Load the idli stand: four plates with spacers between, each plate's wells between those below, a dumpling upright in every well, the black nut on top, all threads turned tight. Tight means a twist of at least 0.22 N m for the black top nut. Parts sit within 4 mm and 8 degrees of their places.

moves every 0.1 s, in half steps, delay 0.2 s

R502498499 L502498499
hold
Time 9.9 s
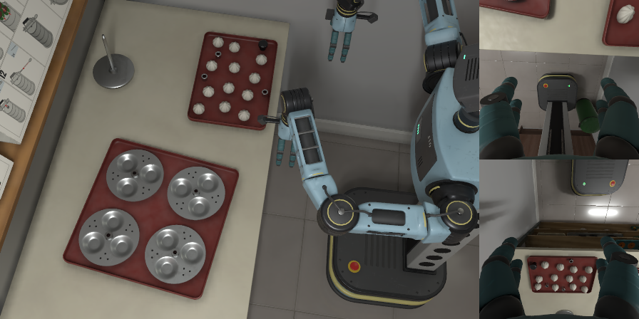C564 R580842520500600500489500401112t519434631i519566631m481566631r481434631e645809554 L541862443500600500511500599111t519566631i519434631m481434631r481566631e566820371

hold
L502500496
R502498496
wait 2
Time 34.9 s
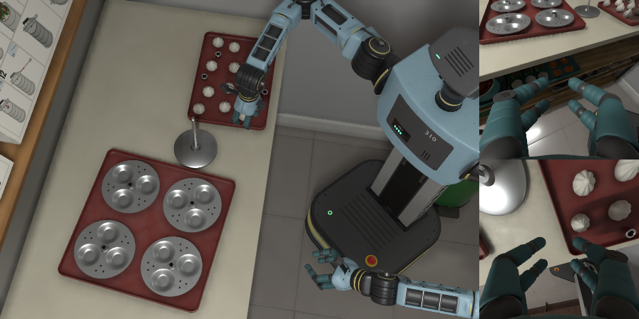C564 R513884476500600500545500589036t519474631i519526631m481525631r481474631e554821540 L561888361431557544553499585026t519520630i519478630m481478630r481522630e673837326

R501500502 L503498501
hold
L503498501
R501500502
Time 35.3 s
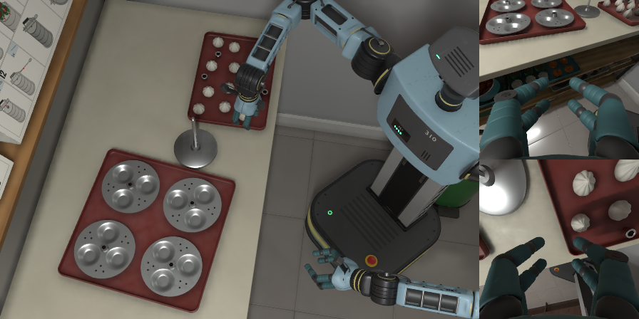C564 R513884476500600500545500589039t519472631i519527631m481527631r481473631e554821540 L561888360431557544553499585027t519522631i519479631m481479631r481521631e673837326

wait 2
B501500499
R503498501 B504502493
B510504482
B516506469
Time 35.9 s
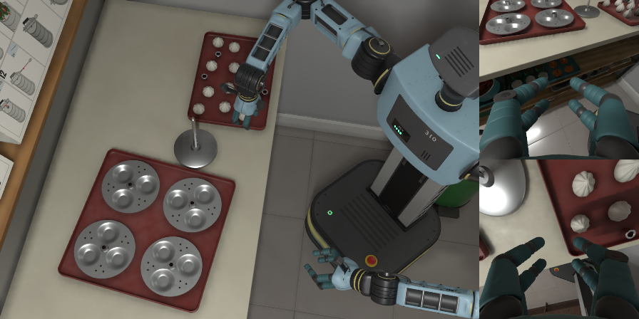C564 R513885476500600500545500589039t519472631i519527631m481527631r481472631e554821540 L561888361431557544554500584029t519522631i519478631m481478631r481523631e673837326

B523508457
B528510447
B533512438
B537513431
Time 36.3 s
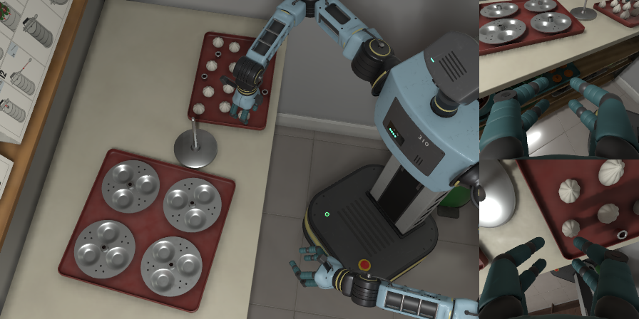C564 R512885483500600500553500585039t519472631i519527631m481527631r481472631e558821542 L548887363436557551562500579029t519523631i519478631m481478631r481523631e659837319

B540514425
B543514420
B544514418
B545514417
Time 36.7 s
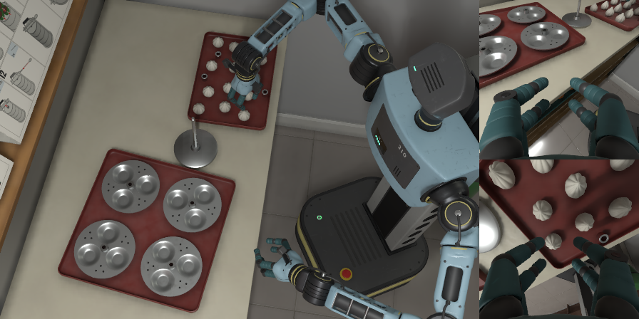C564 R511885496500600500569500572039t519472631i519527631m481527631r481472631e568821544 L523888371447557563576499565029t519523631i519478631m481478631r481523631e625837306

B543514419
B542514422
B539513427
B535512434
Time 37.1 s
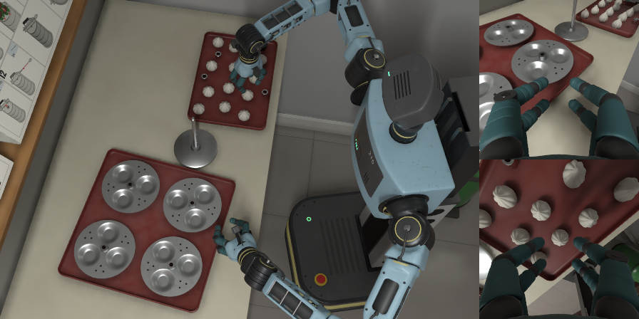C564 R514885511500600500584500554039t519472631i519527631m481527631r481472631e581821545 L496888387463557573589499545029t519523631i519478631m481478631r481523631e580837300

B530511442
B525509452
B520507463
B514505475
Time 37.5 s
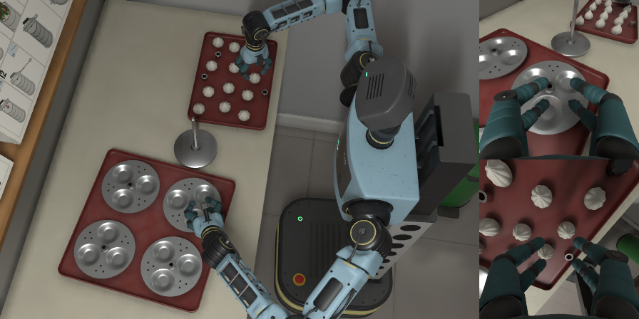C564 R518885521500600500592500539039t519472631i519527631m481527631r481472631e592821543 L480888402476557578595499530029t519523631i519478631m481478631r481523631e544837303

B507503487
hold
hold
hold
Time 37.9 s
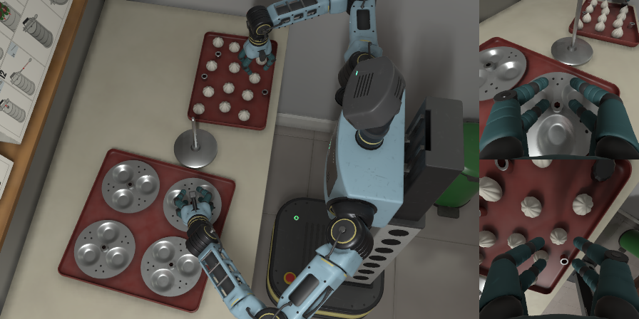C564 R521885526500600500595500532039t519472631i519527631m481527631r481472631e596821542 L473888410482557580598499522029t519523631i519478631m481478631r481523631e528837307

hold
L497504499
L496518500
L492534502t500495500i500505500m500505500r500496500
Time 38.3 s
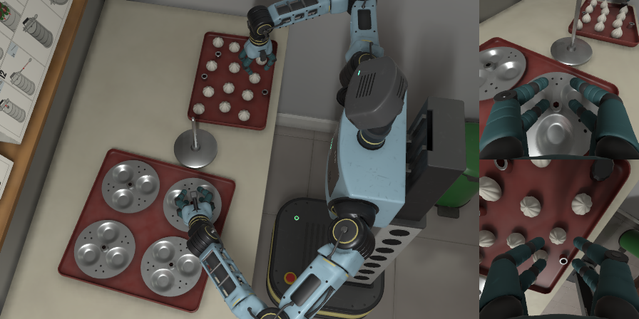C564 R521885526500600500595500532039t519472631i519527631m481527631r481472631e596821542 L474888410482557580598499522029t519523631i519478631m481478631r481523631e529837307

L491546508
L493548511t500495500r500496500
L496534509t500495500i500505500m500505500r500496500
L500520504t500495500i500504500m500504500r500496500
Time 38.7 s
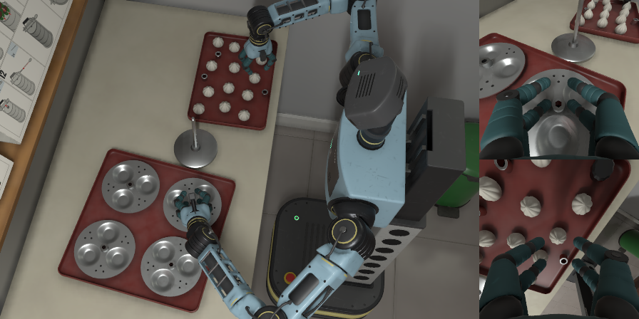C564 R521885526500600500595500532039t519472631i519527631m481527631r481472631e595821542 L473892410482557580598499522022t519519631i519481631m481481631r481520631e528839308

L501506502t500495500i500504500m500505500r500501500
Lt500495500i500505500m500499500r500501500
Lt500495500m500499500
Lt500495500i500505500
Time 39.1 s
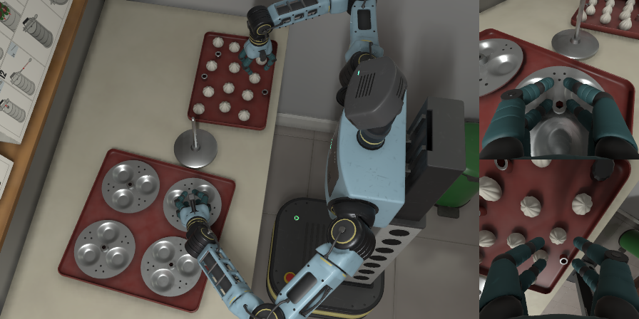C564 R521885526500600500595500532039t519472631i519527631m481527631r481472631e595821542 L472896412482557580598500522012t519513631i519485631m481483631r481518631e527841310

Lt500495500i500505500
Lt500496500i500505500
Lt500497500i500505500
Lt500498499i500503499m500504499r500496499
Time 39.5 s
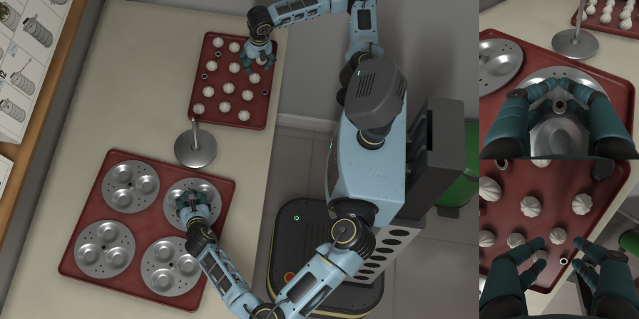C564 R521885526500600500595500532039t519472631i519527631m481527631r481472631e595821542 L472896412482557580598500522000t519506631i519491631m481483631r481519631e527841310

Lt500497498i500505497m500506498r500494498
Li500504497m500505498
Li500504498r500495499
Lm500504499
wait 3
L502494499
L501484497
L501460497500498500500
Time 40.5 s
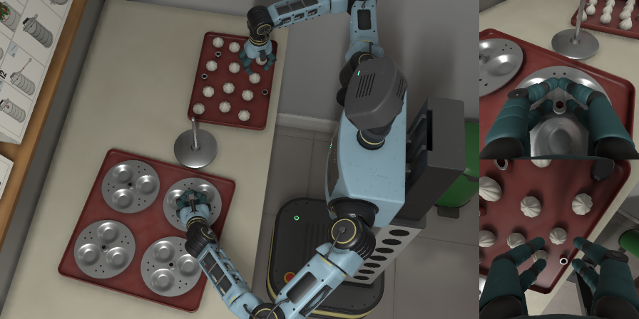C564 R521885526500600500595500532039t519472631i519527631m481527631r481472631e595821542 L472896412482557580598500522000t519505631i519492631m481484631r481518631e527841310

L492436495500494500500
L467422487500476500500t500498499i500503498
L435422478498458501500
L421436473501446502500
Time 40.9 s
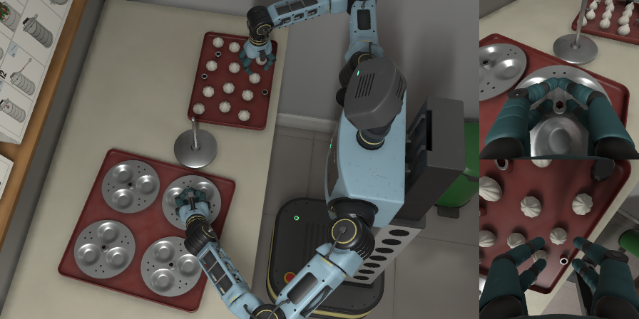C564 R521885526500600500595500532039t519472631i519527631m481527631r481472631e595821542 L471890412481557580597500524000t519505631i519492631m481484631r481518631e527839309

L422452475501448502500
L446470481503462501500
hold
L490492495
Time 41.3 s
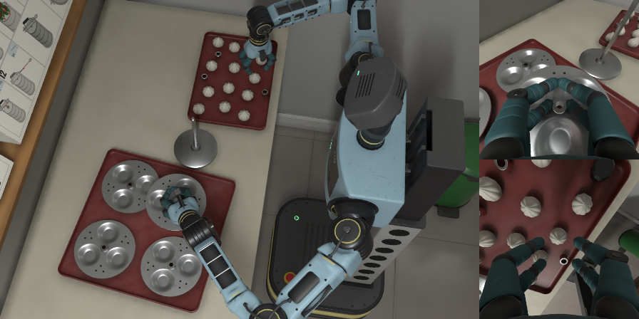C564 R521885526500600500595500532039t519472631i519527631m481527631r481472631e595821542 L459881408461558572588500548000t519505630i519492630m481484631r481518631e526833308

hold
hold
hold
L506472510498508501500
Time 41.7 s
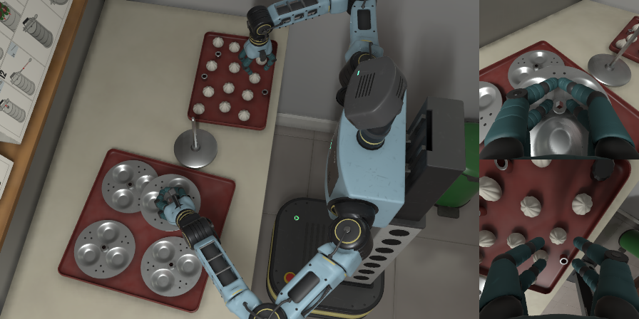C564 R521885526500600500595500532039t519472631i519527631m481527631r481472631e596821542 L456879407456557569584500554000t519505630i519492630m481484631r481518631e525832308

L511440526498516501500
L516402549500528500500
L520376567500536500500e463462532
L527366587500544500500
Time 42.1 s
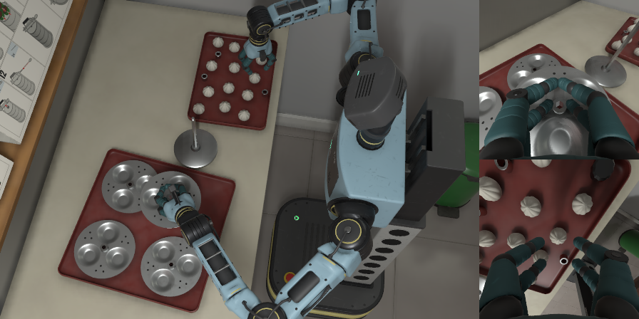C564 R521885526500600500595500532039t519472631i519527631m481527631r481472631e596821542 L457875409459558571587500550000t519505630i519492630m481484631r481518631e525831309

L533368604500548500500
L540386623500552500500
L544404637502552499500
L548430649503550501500
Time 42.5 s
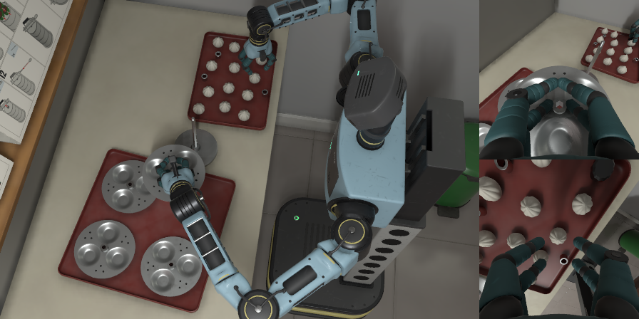C564 R521885526500600500595500532039t519472631i519527631m481527631r481472631e596821542 L460857421474558577595500532000t519505630i519492630m481484631r481518631e518826315

L548450653503548501500
L548472644503542501500
L541488625501534502500
L530510587501522502500
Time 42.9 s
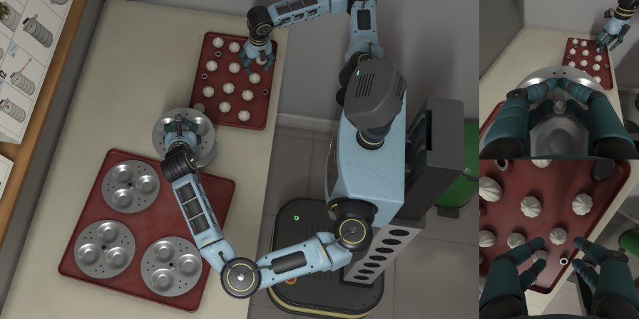C564 R521885526500600500595500532039t519472631i519527631m481527631r481472631e596821542 L467844444497558582600500504000t519505630i519492630m481484631r481518631e508824333

L518528550501512502500
L509540518e499518522
L505544504e501518506
L502544499e500516504
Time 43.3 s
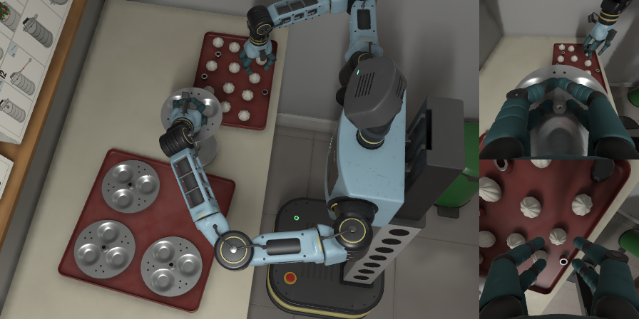C564 R521885526500600500595500532039t519472631i519527631m481527631r481472631e596821542 L473845461510558581599500488000t519505630i519492630m481484631r481518631e504825349

L502548499500500500500
L501562497
L501578497
L502596496
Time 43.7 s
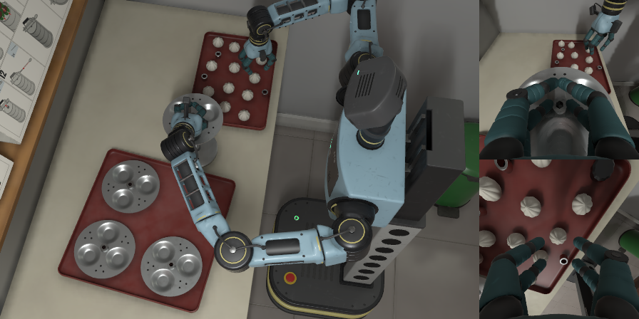C564 R521885526500600500595500532039t519472631i519527631m481527631r481472631e596821542 L473853462510558581599500487000t519505630i519492630m481484631r481518631e504828350

L501606497
L501612497
L501612497
L502610496
